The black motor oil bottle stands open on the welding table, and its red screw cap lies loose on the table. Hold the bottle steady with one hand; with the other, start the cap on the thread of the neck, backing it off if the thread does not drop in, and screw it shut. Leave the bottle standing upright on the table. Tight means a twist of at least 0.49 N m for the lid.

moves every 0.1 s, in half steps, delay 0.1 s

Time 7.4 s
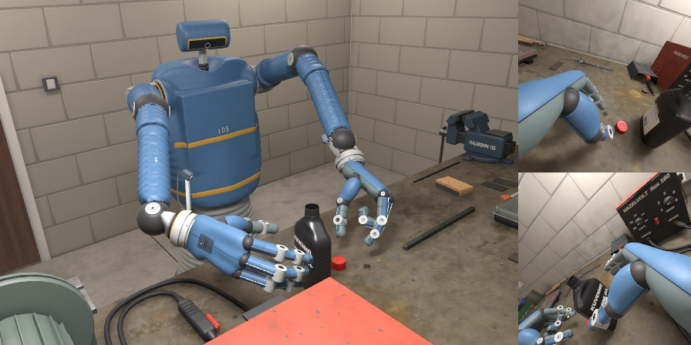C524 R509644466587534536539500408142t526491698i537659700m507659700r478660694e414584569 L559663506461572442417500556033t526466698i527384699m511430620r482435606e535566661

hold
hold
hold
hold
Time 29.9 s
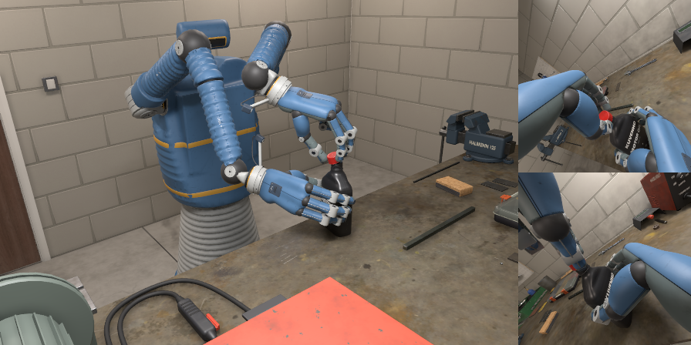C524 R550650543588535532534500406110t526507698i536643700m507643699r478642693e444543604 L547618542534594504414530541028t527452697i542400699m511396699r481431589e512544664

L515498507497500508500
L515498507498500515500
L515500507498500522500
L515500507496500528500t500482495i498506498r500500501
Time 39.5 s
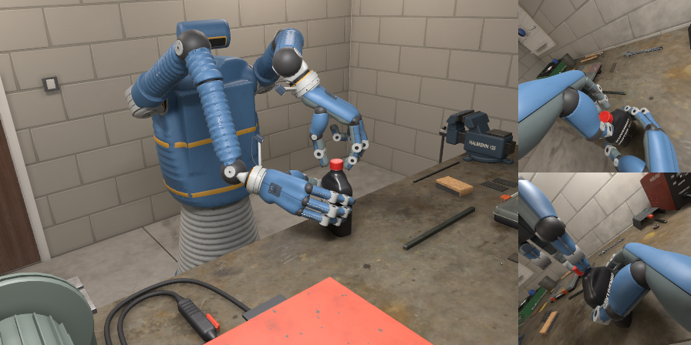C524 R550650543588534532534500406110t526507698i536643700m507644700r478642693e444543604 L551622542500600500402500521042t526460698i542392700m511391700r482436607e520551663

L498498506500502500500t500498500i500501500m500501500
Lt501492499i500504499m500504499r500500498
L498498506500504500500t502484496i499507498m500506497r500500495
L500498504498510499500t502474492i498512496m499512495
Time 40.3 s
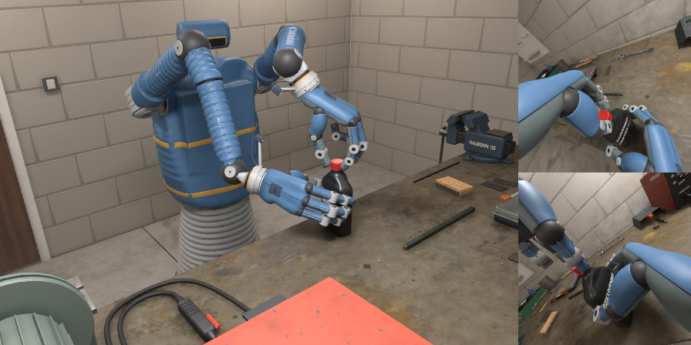C524 R550650543588534532534501406110t526508698i536643700m507644700r478642693e444543604 L550623542501600501408501539029t527451697i541398698m510395699r482435599e529544669

L499496509498606503500r500499496e636494570
L499496509498606503500t501477493r500499496e637524561
L498496506497596505500r500499496e626552544
L501496506497584505500
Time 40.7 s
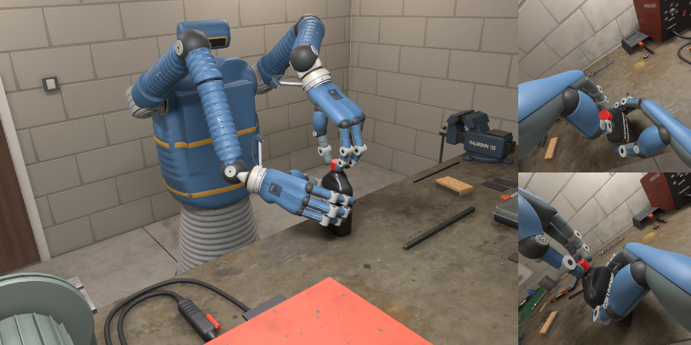C524 R550650543588534532534500406110t526508698i536643700m507644700r478642693e444543604 L550623543502600501446500584029t527451697i541399699m511395699r482434594e550542681

L501496506497570505500r500498498
L504496505498556503500
L502496504498542503500t500477493r500498498
R498494503498498499500 L501496506498530503500
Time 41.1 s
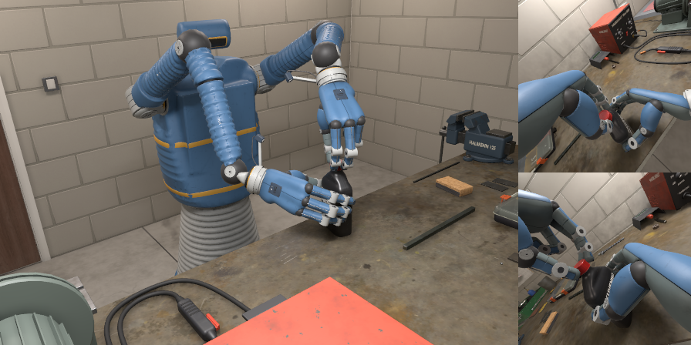C524 R550650543589534531533500406110t526508698i536643700m507644700r478642693e444543604 L550623543501600501484499599028t530451697i541398699m510396699r481432591e561550685

L500498504498518503500
R498494503 Lt496477493i499511497
hold
hold
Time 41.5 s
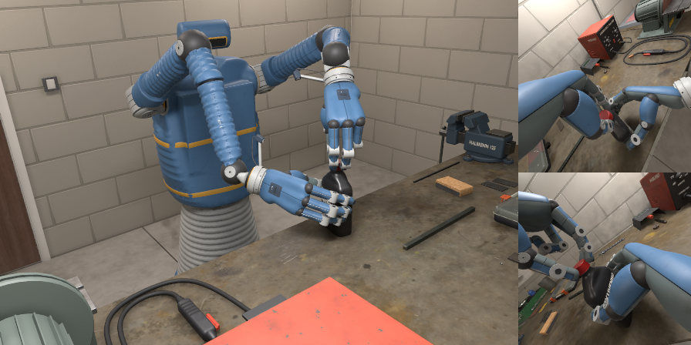C524 R550650543589534531533500406110t526508698i536643700m507644700r478642693e444544604 L550623543500600500494500600028t531452697i541398699m510397699r481431590e563552685

Lt494477493m500510496
L500496504
L500496504498506499500
L500496504498516499500
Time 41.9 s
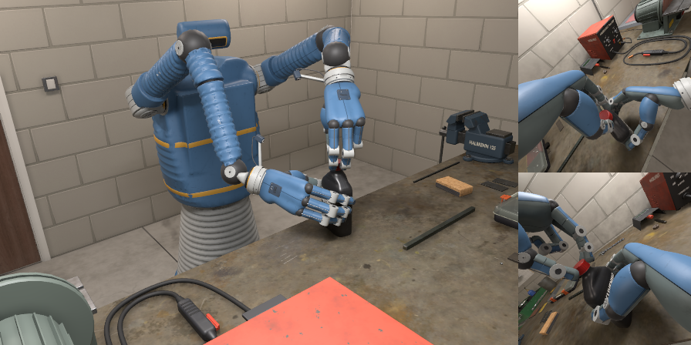C524 R550650543589534531533500406110t526508698i536643700m507644700r478642693e444544604 L550623543500600500493500600028t530452697i541398699m510397699r481431590e563552685

L500496504500526500500
L500496504500530500500t493477493
L500496504500532500500e508562472
L500496504499534502500
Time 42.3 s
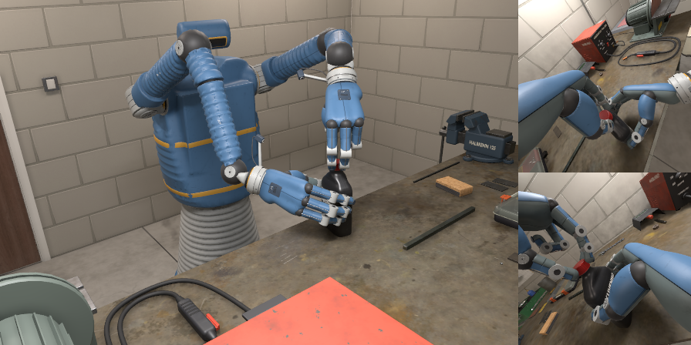C524 R550650543589534531533500406110t527508698i536643700m507644700r478642693e444543604 L550623543500600500506500600028t531451697i542398699m510397699r481431590e565557684

L500496504499534502500t491478493
R500494504500496500500 L500498504499534502500
L498498503500532500500
L497496505500528500500
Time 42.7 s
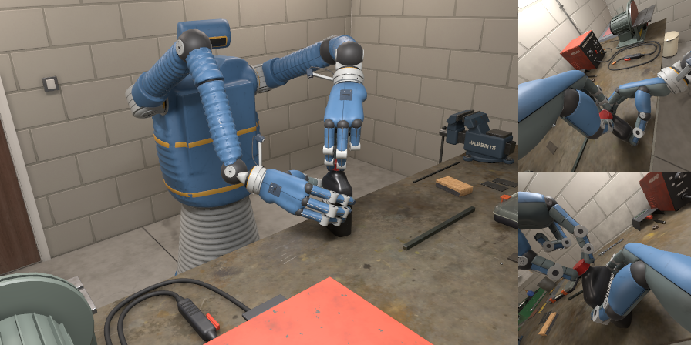C524 R550650543589534531533500405110t527508698i536643700m507644700r478642693e444543604 L551623543500600500522500598027t531450697i542398699m510397699r481431590e567562683

L497498505500524500500t488479493m501510496
hold
hold
hold
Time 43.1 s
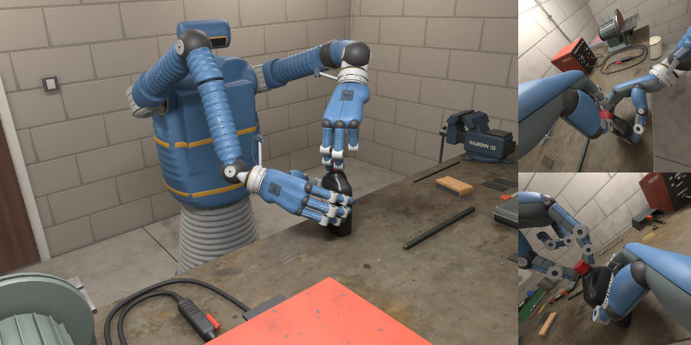C524 R550650543589534530532500405110t527508698i536643700m507644700r478641693e444543604 L551623543500600500534500594027t532450697i542398699m509398699r481431590e566565680

Lt486479492
R498494503500498500500t499527499 L498496506500500500500
Lt485479492
L498496506
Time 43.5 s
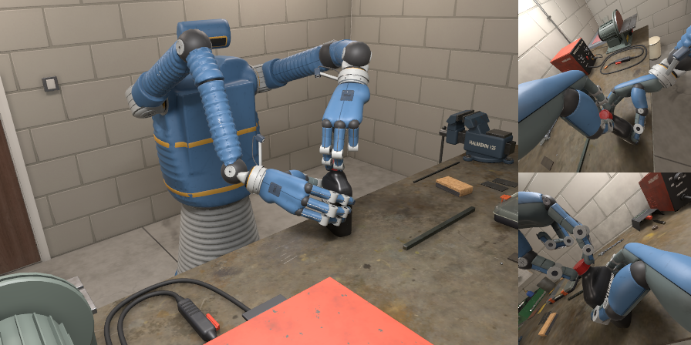C524 R550650543589534530532500405110t527508698i536643700m507643700r478641693e445543604 L550623543500600500534500594026t532450697i542398699m509397699r481431590e566565680

hold
R499494502
L498496503500502500500t492488497i499507498m501506498
L498496503500498500500t498498500i500501500m500501500
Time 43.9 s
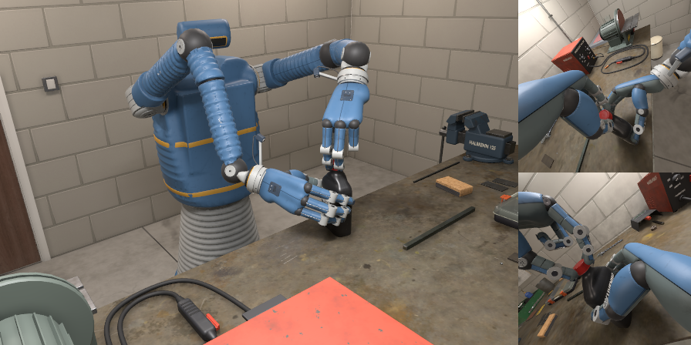C524 R550650543589535529531500405110t527508698i536643700m507643700r478641693e445543605 L550623544500600500533500595027t531450697i542398699m509397699r481431590e566565681

L500496504500492500500t500501500i500499500m500499500
L500498504500488500500t499502500i500497500m500497500
R501496503500498500500t500516500i500492500m501494499r500497500 L500494504500488500500t499503500i500497500m500496500
Rt500503500i500499500m500499500r500499500 L498484506500492500500t498506500i500493500m500493500r500501503
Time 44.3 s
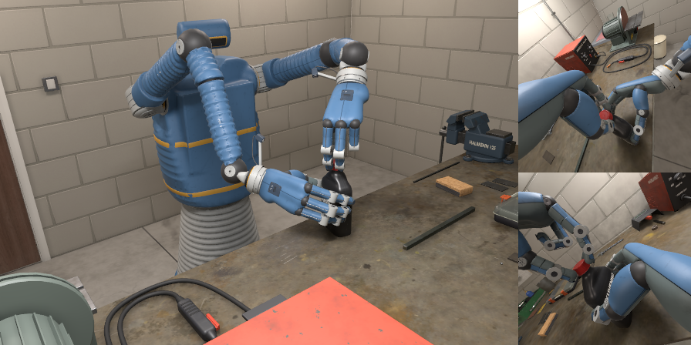C524 R550650543589534531533500405110t526507698i536643700m507644700r478642693e444543604 L551623544500600500527500596032t532453697i542395699m509395699r481431590e566563682

Rt500499500i500501500m500501500r500501500 L497466508496494500500t496517500i500486500m501485500r500502508
R498496503t501498500i500503500m500503500r500503500 L500438519488494497500t496514500m501488500r500504510
Rt501498500i500504500m500504500r500504500 L501420532479490496500r500503510e536462556
Rt501494500i500507500m500507500r500509500 L502410549473488495500t498503500m501498500r500501508e550450586
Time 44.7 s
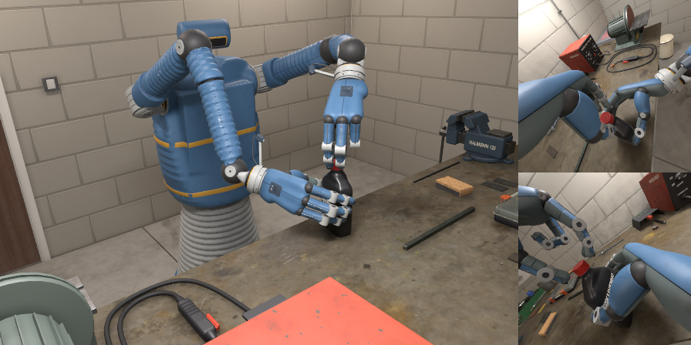C524 R550650543589535531533500405114t525504698i536644700m507645700r478643693e444543604 L551619544500600498523502597059t529467698i542383699m510382699r482434597e567559685

R496496502t501485500i500515500m500514500r500517500 L504414564468486494500i500499500r500500506e555448604
R488494500t501485500i501515500m500514500r500517500 L504422576467488496500e552446616
R473488495 L506434584467488496500e546448622
R455480488 L505442589469488497500e536448620
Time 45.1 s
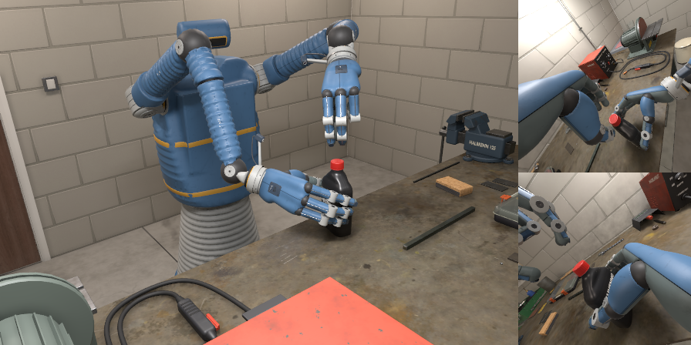C524 R549650543589534531533500406144t526490698i536661700m506659700r478660694e444543604 L552605552505598480516519597064t527470698i542380699m511380699r482435606e576547704

R438470482t500499500 L503452589472488496500e525456610
R424464478 L501462581478490498500
R413458473500500500500 L501474562485492498500
R409450471 L501486536
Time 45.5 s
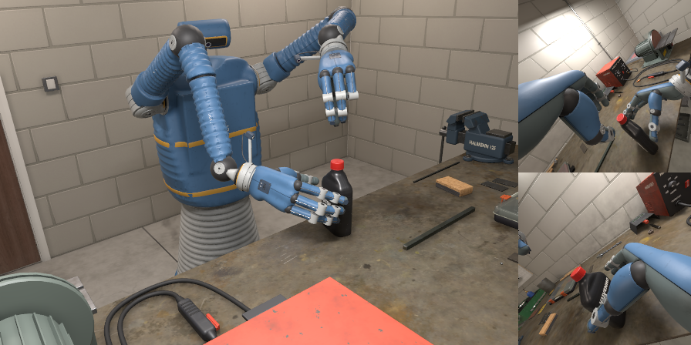C524 R540646540589535530532500405149t527486698i537662700m506662700r478664694e438539602 L553596565510592461509538592064t527470698i542380699m511380699r482435606e581537727

R416450473e449472484
R430456477
R450466485
R471480493 L499500502502500501500
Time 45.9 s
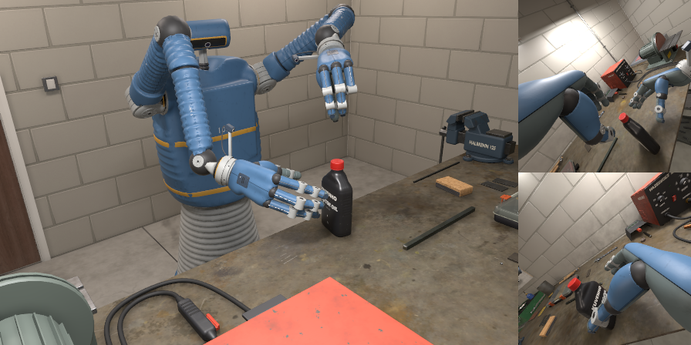C524 R526638535589535530532500405149t527487698i537662700m506662700r478664694e429532601 L553594570511590458508541591064t527470698i542380699m511380699r482435606e582535732

hold
hold
hold
hold
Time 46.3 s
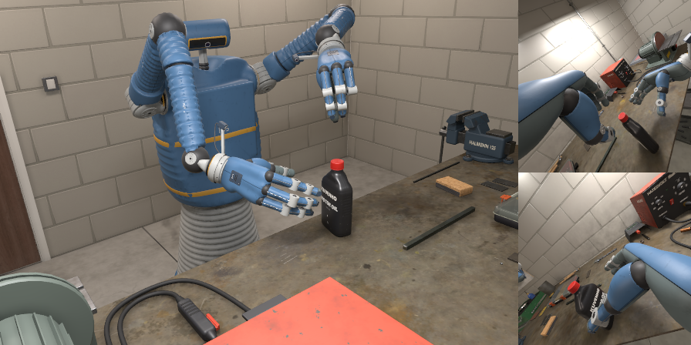C524 R523636534589535530532500405149t527487698i537662700m506662700r478664694e426530601 L553594570510591459507540591064t527470698i542380699m511380699r482435606e582536732

R499496502
hold
L496496502
R497496501 L494496501
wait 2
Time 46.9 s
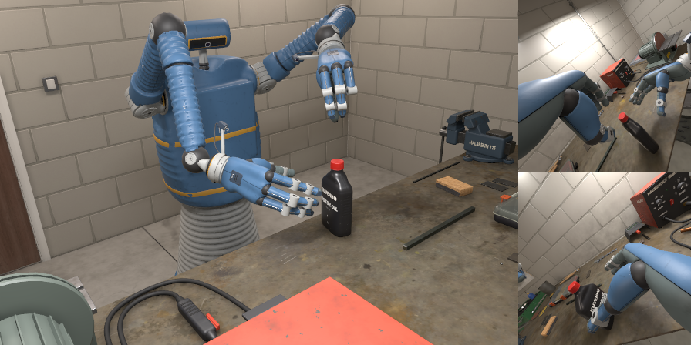C524 R523636534589535530532500405149t527487698i537662700m506662700r478664694e426530601 L553594569510591459507540591064t527470698i542380699m511380699r482435606e582535732

hold
hold
hold
hold
